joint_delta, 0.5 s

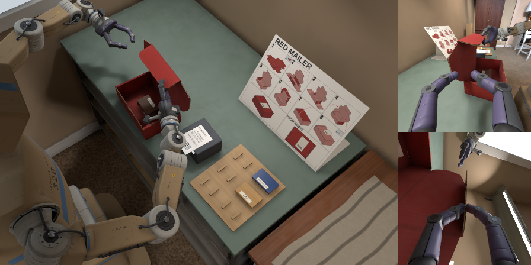R joints 65 15 -73 75 -3 11 49, 556 98 971, 39 92 7, -22 2 97, 0, tips 0 -5 145, 0 7 145. L joints 83 49 -96 30 -14 87 153, 557 377 939, 33 -93 -17, -94 -34 0, 23, tips 0 21 146, 0 -19 146. Torso joints 387. Base. Camera 204 -676 1985, 29 45 -84, 84 -55 0

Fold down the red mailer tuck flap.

R497538556636404378684500t500527482i500459468 L501501500502499499500501t500500500i500500500 B500500500
